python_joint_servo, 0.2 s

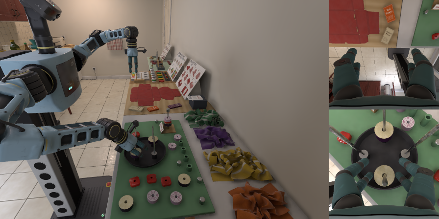R joints 98 84 -125 130 -113 33 -83, 420 -226 936, 41 40 -82, 70 -72 0, 63, tips 19 -40 131, 19 39 131, -19 34 131, -19 -34 131. L joints 143 68 -124 113 113 -98 131, 402 304 1170, 0 0 -100, 0 -100 0, 112, tips 19 66 131, 19 -66 131, -19 -66 131, -19 66 131. Torso joints 757. Base. Camera 455 -787 1444, 13 87 -48, 99 -14 2
right.servo_j([1.705, 1.473, -2.188, 2.265, -1.964, 0.584, -1.443])
right.gripper.move(0.063)
right.move_thumb(0.019, -0.040, 0.131)
right.move_index(0.019, 0.039, 0.131)
right.move_middle(-0.019, 0.034, 0.131)
right.move_ring(-0.019, -0.034, 0.131)
left.servo_j([2.501, 1.187, -2.160, 1.975, 1.975, -1.716, 2.289])
left.gripper.move(0.112)
left.move_thumb(0.019, 0.066, 0.131)
left.move_index(0.019, -0.066, 0.131)
left.move_middle(-0.019, -0.066, 0.131)
left.move_ring(-0.019, 0.066, 0.131)
torso.move(0.757)
base.move(0.000, 0.000, 0.000)

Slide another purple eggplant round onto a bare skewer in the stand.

right.servo_j([1.708, 1.475, -2.185, 2.268, -1.960, 0.589, -1.444])
right.gripper.move(0.064)
right.move_index(0.019, 0.040, 0.131)
right.move_middle(-0.019, 0.040, 0.131)
right.move_ring(-0.019, -0.040, 0.131)
